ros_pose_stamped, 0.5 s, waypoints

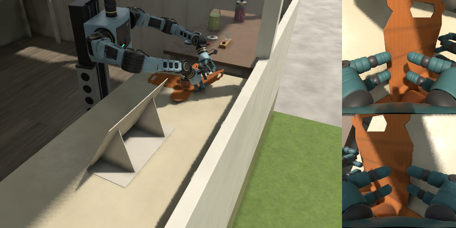R 595 -28 55, 51 54 -67, 27 -84 -47, 23, tips 19 -19 109, 19 20 109, -19 21 111, -19 -20 109. L 603 88 55, 42 -61 -67, -40 -79 47, 23, tips 19 20 109, 19 -19 109, -19 -22 110, -19 20 109. Base. Camera 780 -1515 905, -20 79 -58, 97 25 1
right_pose: {position: {x: 0.5951, y: -0.0277, z: 0.0545}, orientation: {x: -0.912, y: -0.059, z: -0.297, w: 0.276}}
right_gripper: {position: 0.0230}
right_thumb: {thumb_x: 0.0185, thumb_y: -0.0192, thumb_z: 0.1090}
right_index: {index_x: 0.0186, index_y: 0.0200, index_z: 0.1092}
right_middle: {middle_x: -0.0186, middle_y: 0.0214, middle_z: 0.1108}
right_ring: {ring_x: -0.0186, ring_y: -0.0200, ring_z: 0.1091}
left_pose: {position: {x: 0.6034, y: 0.0881, z: 0.0551}, orientation: {x: 0.905, y: -0.128, z: 0.275, w: 0.299}}
left_gripper: {position: 0.0226}
left_thumb: {thumb_x: 0.0186, thumb_y: 0.0196, thumb_z: 0.1095}
left_index: {index_x: 0.0186, index_y: -0.0192, index_z: 0.1087}
left_middle: {middle_x: -0.0186, middle_y: -0.0221, middle_z: 0.1103}
left_ring: {ring_x: -0.0186, ring_y: 0.0196, ring_z: 0.1086}
base: {forward: 0.0000, left: 0.0000, turn_left: 0.000}

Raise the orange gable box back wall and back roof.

right_pose: {position: {x: 0.5480, y: -0.0422, z: 0.0877}, orientation: {x: -0.901, y: -0.068, z: -0.325, w: 0.279}}
right_gripper: {position: 0.0241}
right_thumb: {thumb_x: 0.0186, thumb_y: -0.0206, thumb_z: 0.1090}
right_index: {index_x: 0.0186, index_y: 0.0206, index_z: 0.1099}
right_middle: {middle_x: -0.0186, middle_y: 0.0131, middle_z: 0.1061}
right_ring: {ring_x: -0.0186, ring_y: -0.0200, ring_z: 0.1092}
left_pose: {position: {x: 0.5587, y: 0.1095, z: 0.0874}, orientation: {x: 0.893, y: -0.136, z: 0.305, w: 0.303}}
left_gripper: {position: 0.0225}
left_thumb: {thumb_x: 0.0185, thumb_y: 0.0196, thumb_z: 0.1095}
left_index: {index_x: 0.0186, index_y: -0.0193, index_z: 0.1086}
left_middle: {middle_x: -0.0186, middle_y: -0.0117, middle_z: 0.1049}
base: {forward: 0.0000, left: 0.0001, turn_left: 0.001}
